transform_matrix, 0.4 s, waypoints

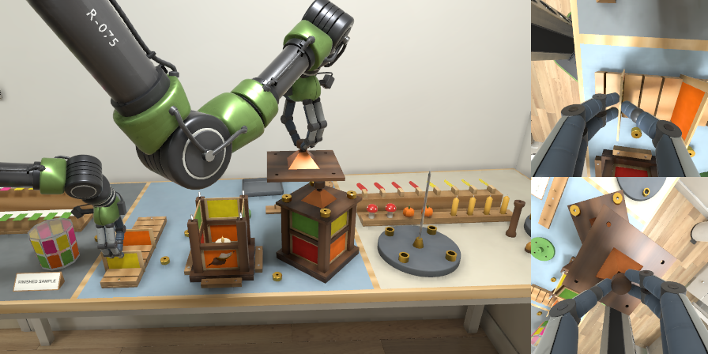R 585 -206 359, -1 -5 -100, -20 -98 6, 16, tips 0 -17 144, 12 16 146, -12 17 146. L 304 166 75, -6 -7 -100, 78 62 -9, 1, tips 0 10 145, 12 -8 146, -12 -7 147. Base. Camera -35 -636 624, 69 59 -42, 64 -77 -4
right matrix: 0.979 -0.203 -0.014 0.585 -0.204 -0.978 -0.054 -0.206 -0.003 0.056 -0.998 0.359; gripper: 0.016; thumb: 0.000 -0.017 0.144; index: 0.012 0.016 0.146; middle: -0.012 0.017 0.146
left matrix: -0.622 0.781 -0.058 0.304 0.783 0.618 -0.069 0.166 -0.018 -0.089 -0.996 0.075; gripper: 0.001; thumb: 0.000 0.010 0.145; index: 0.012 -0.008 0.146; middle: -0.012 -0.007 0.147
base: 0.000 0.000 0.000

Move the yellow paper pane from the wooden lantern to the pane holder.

right matrix: 0.979 -0.203 -0.015 0.585 -0.204 -0.978 -0.049 -0.206 -0.004 0.051 -0.999 0.360; gripper: 0.002; thumb: 0.000 0.006 0.133; index: 0.012 -0.004 0.138; middle: -0.012 -0.004 0.136
left matrix: -0.621 0.781 -0.058 0.304 0.783 0.618 -0.069 0.166 -0.018 -0.089 -0.996 0.080; gripper: 0.024; thumb: 0.000 0.024 0.145; index: 0.012 -0.022 0.146; middle: -0.012 -0.023 0.147
